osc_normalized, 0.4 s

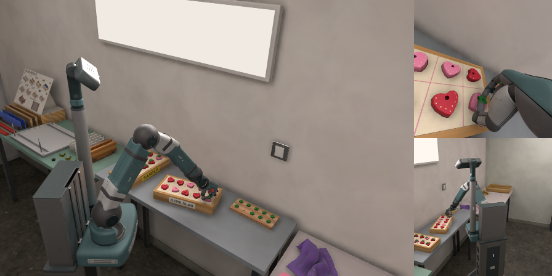R 490 329 59, -2 4 -100, 85 53 0, 8, tips 18 31 106, 18 62 108, 6 45 63. Camera 366 -966 1081, 6 89 -46, 100 -4 6

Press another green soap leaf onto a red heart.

[0.000, 0.002, 0.038, 0.000, 0.000, 0.000, 0.73, -0.001, 0.000, -0.001, -0.007, 0.014, 0.000, 0.000, -0.006, 0.019]
